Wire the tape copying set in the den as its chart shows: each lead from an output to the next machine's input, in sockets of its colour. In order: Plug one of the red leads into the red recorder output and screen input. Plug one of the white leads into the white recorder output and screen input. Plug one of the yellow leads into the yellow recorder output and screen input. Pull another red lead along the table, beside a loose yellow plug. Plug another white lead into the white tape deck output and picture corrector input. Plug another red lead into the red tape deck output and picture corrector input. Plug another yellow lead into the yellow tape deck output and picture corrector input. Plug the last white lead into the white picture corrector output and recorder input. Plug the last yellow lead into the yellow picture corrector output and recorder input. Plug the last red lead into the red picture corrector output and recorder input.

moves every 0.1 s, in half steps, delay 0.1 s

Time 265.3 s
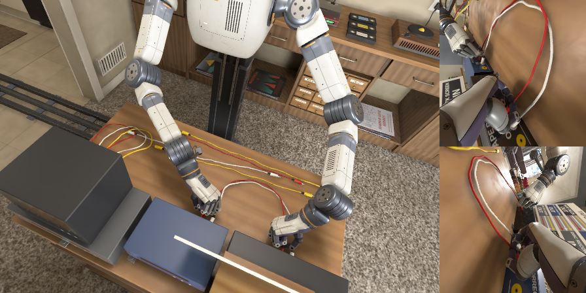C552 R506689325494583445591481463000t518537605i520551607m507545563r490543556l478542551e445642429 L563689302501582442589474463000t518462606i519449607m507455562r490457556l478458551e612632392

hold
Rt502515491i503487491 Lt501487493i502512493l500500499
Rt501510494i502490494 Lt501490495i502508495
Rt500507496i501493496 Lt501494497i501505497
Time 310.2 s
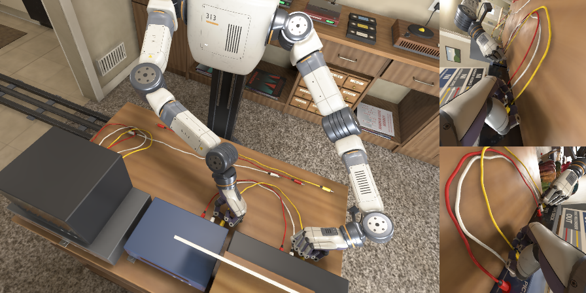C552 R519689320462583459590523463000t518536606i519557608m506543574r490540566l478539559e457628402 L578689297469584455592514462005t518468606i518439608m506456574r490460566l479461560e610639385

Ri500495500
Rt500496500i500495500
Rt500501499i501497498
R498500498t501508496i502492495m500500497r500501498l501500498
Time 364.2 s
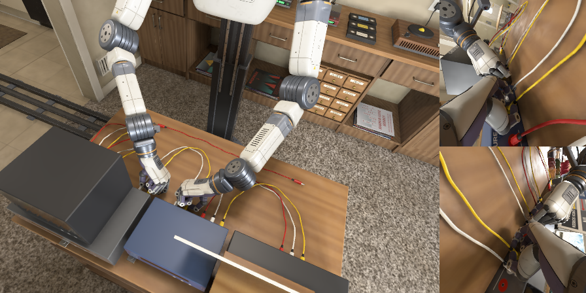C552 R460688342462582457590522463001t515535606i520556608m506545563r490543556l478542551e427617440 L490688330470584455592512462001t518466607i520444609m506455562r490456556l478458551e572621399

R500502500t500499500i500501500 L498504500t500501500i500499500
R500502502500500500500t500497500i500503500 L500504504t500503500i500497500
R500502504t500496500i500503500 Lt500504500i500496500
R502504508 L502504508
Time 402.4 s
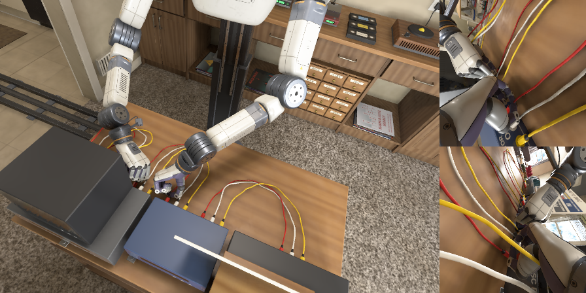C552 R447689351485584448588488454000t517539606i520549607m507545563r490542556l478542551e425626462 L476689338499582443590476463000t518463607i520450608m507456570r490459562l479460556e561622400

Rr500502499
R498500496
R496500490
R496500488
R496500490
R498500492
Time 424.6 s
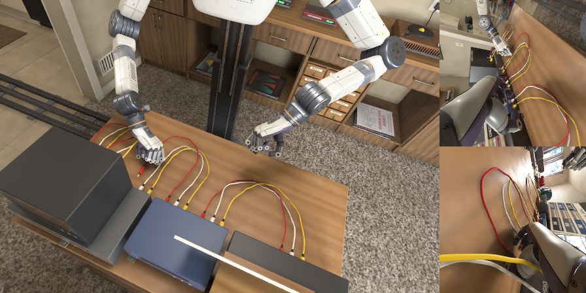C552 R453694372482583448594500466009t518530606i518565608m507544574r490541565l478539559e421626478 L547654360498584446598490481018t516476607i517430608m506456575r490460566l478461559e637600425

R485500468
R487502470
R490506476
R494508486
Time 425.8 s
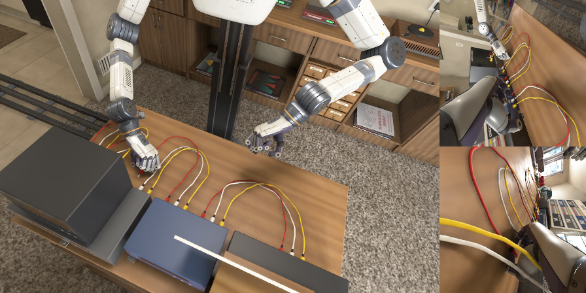C552 R450695365482583447595500468009t518530606i518564608m507544574r490540566l478539559e421626470 L547654360498584446598490481018t516476607i517430608m506456575r490460566l478461559e637600425

R496500508500492500500
R496502508
R498502508500498500500
hold
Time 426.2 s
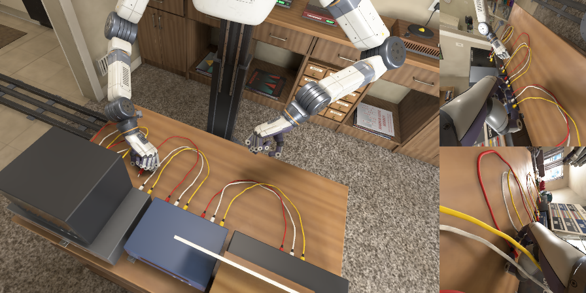C552 R449695366484583447596500471009t518530606i518564608m507544574r490540566l478539559e420625471 L547654360498584446598490481018t516476607i517430608m506456575r490460566l478461559e637600425

hold
hold
Rt500505500i501495500
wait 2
Ri500495500
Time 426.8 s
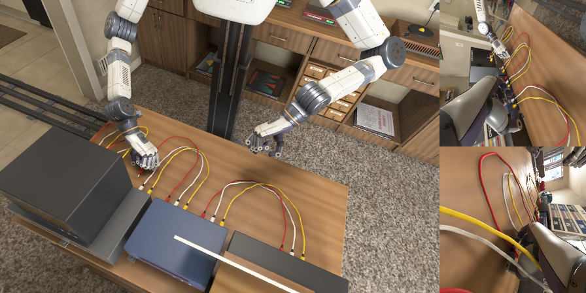C552 R449695366485583447596500472003t518534606i518561608m507544574r490540566l478539559e420625471 L547654360498584446598490481018t516476607i517430608m506456575r490460566l478461559e637600425

Rt500501500i500495500
Rt500501500
Rt500500499i500498499
Rt500504498i501495498m500500498r500501498l501500499
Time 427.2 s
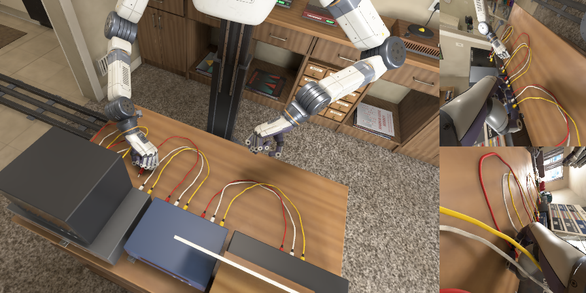C552 R449694366485583447596500472001t518534607i518557608m507544574r490540566l478539559e420625471 L547654360498584446598490481018t516476607i517430608m506456575r490460566l478461559e637600425

Rt500505497i501494497m500500497r500500497l501500498
Rt501506497m500500497
Rt501507497i501493497m500500497r500500497l500500498
Rm500500497r500500497l500500498
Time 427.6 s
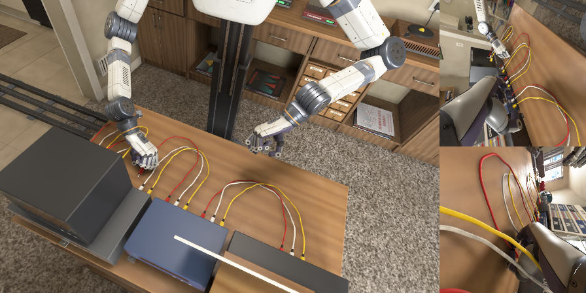C552 R449695366485583447596500472001t517534606i518557608m507544571r490540564l479540557e420625471 L547654360498584446598490481018t516476607i517430608m506456575r490460566l478461559e637600425

Rt501508496i502492496m500500497l500500498
Rt501509496i502491496m500500497r500501497l500501498
R500492494500502498500t501510495i502491495l500501498
R502476488500504496500i501490495
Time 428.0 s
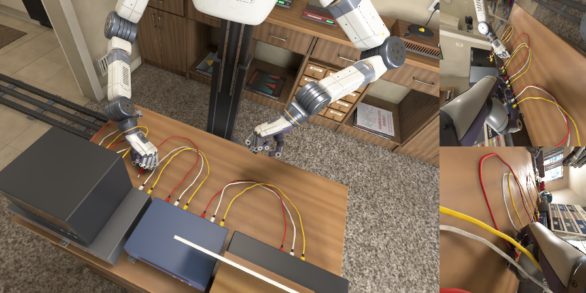C552 R449694366485583447596500472001t517534606i519556608m507544568r490540561l478540555e420625471 L547654360498584446598490481018t516476607i517430608m506456575r490460566l478461559e637600425

R501464470500508490500t501511494i501489494r500501499
R501464452500514484500t501510495i501491495m500501498r500501498l500501498
R499476442500514484500t501508496i502492496
R493492448498510490500m500501497r500501498l500501498
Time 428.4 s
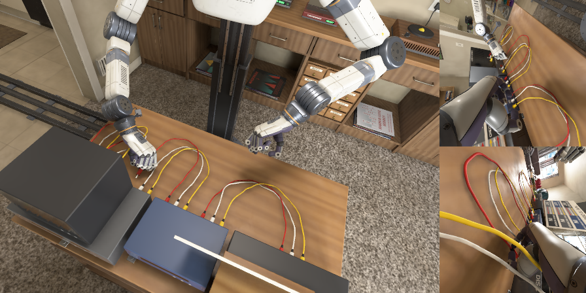C552 R450689360488584448594492465001t517534607i518556609m507544565r490542558l478541553e421625467 L547654360498584446598490481018t516476607i517430608m506456575r490460566l478461559e637600425

R491500464r500501498
Rt501509496i501492495
hold
hold
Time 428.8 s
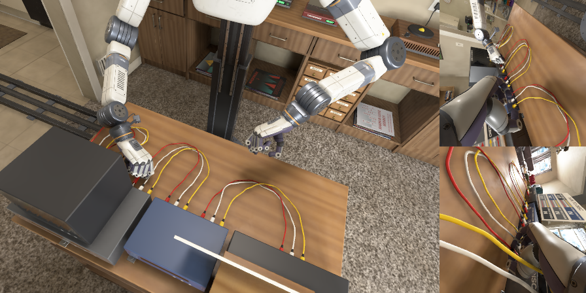C552 R449688354488584447592489463001t517534607i520556609m507545563r490543556l478542551e422625463 L547654359498584446598490481018t516476607i517430608m506456575r490460566l478461559e637600425

hold
hold
R504498498500502500500
R506494498
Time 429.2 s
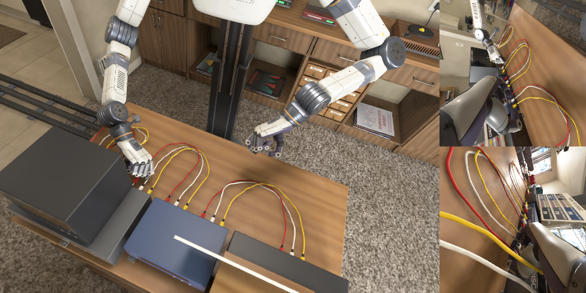C552 R449688354488584447592490463001t517534607i519556609m507545563r490543556l478542551e422625463 L547654360498584446598490481018t516476607i517430608m506456575r490460566l478461559e637600425

R510488498
R510486500
R510488498
R508492498
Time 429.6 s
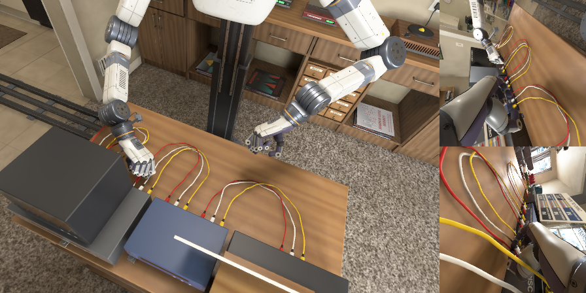C552 R450686354488584447592490462001t517534607i519556609m507545563r490543556l478542551e422625463 L547654360498584446598490481018t516476607i517430608m506456575r490460566l478461559e637600425

hold
R502498500
hold
hold
R492504500
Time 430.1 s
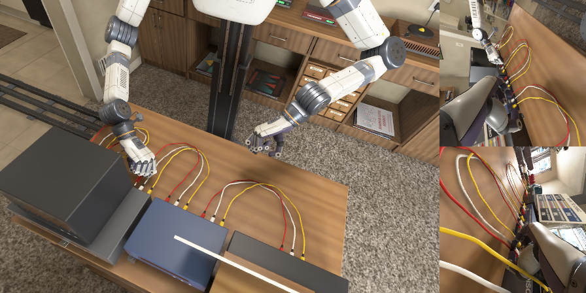C552 R451685353488584447592490462001t517534607i519556609m507545563r490543556l478542551e422625463 L547654360498584446598490481018t516476607i517430608m506456575r490460566l478461559e637600425

R486508498
R482510494
R484510492
R488506492
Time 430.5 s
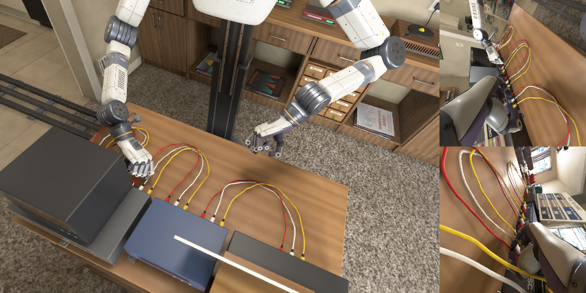C552 R449687353488584447592489462001t517534607i519556609m507545563r490543556l478542551e422624462 L547654360498584446598490481018t516476607i517430608m506456575r490460566l478461559e637600425

R492502492
R496500494
hold
hold
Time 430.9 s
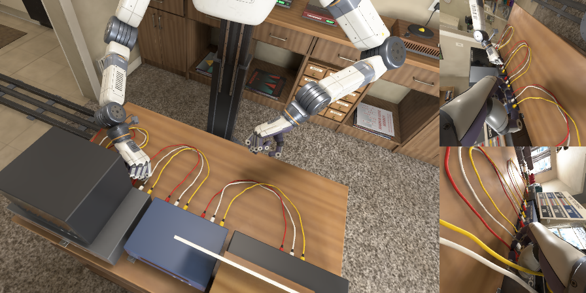C552 R447687352488584447592489462001t517534607i519556609m507545563r490543556l478542551e422624461 L547654360498584446598490481018t516476607i517430608m506456575r490460566l478461559e637600425

hold
R498500498
R498500494
R498500494
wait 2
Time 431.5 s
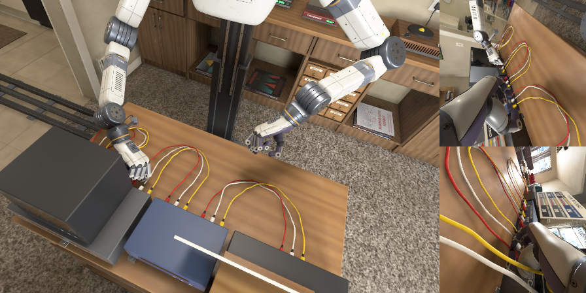C552 R447687351488584447592490462001t517534607i519556609m507545563r490543556l478542551e423624460 L547654360498584446598490481018t516476607i517430608m506456575r490460566l478461559e637600425

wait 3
R498500498
hold
R500500498
hold
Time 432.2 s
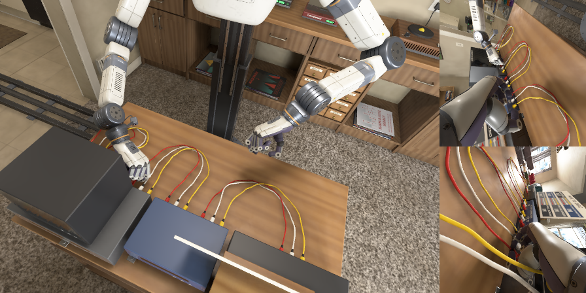C552 R447687350488584447592490462001t517534607i519556609m507545563r490543556l478542551e423624460 L547654360498584446598490481018t516476607i517430608m506456575r490460566l478461559e637600425

hold
hold
R498500498
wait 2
R500500498
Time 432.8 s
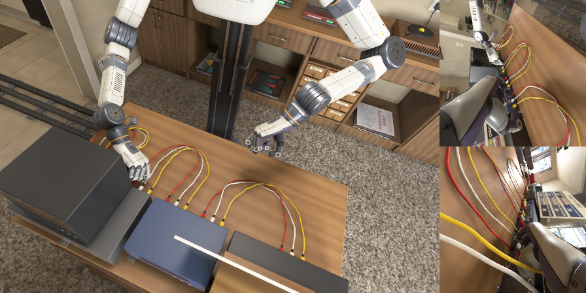C552 R446687350488584447592490462001t517534607i519556609m507545563r490543556l478542551e423624460 L547654360498584446598490481018t516476607i517430608m506456575r490460566l478461559e637600425

hold
hold
hold
R500500498
R500500496
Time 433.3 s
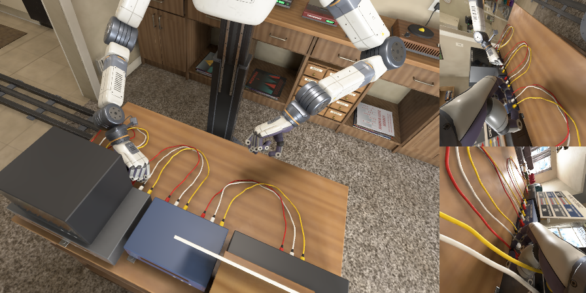C552 R446688350488584447592490462001t517534607i519556609m507545563r490543556l478542551e423624459 L547654360498584446598490481018t516476607i517430608m506456575r490460566l478461559e637600425

hold
hold
R498500498t501510495i501491495
Rt501512494i501489493
